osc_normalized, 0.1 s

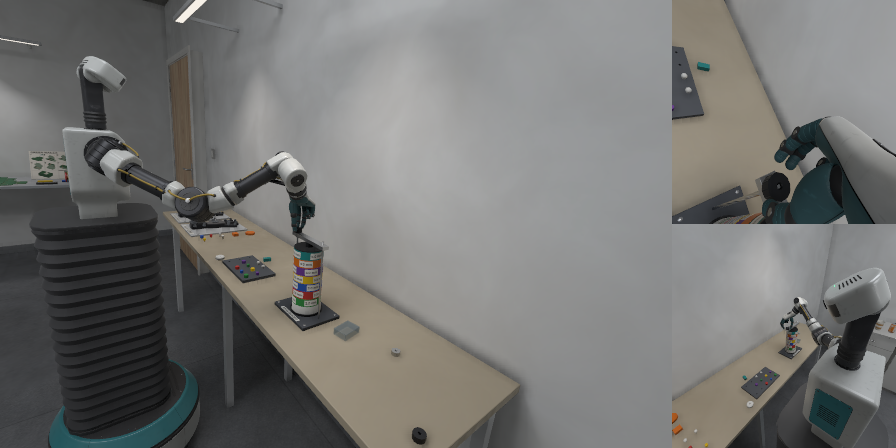R 528 -510 295, 0 0 -100, 77 64 0, 40, tips 15 19 125, 24 74 126, 6 74 125, -10 40 66, -21 40 59. Base. Camera -40 -1459 609, 59 76 -26, 80 -60 7

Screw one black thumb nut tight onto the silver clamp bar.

[0.000, -0.013, -0.007, 0.000, 0.000, 0.000, 0.17, 0.000, 0.000, 0.000, 0.000, 0.000, 0.000, 0.000, 0.000, 0.000, 0.000, 0.000, 0.000, 0.000, 0.000, 0.000, 0.000, 0.000, 0.000]
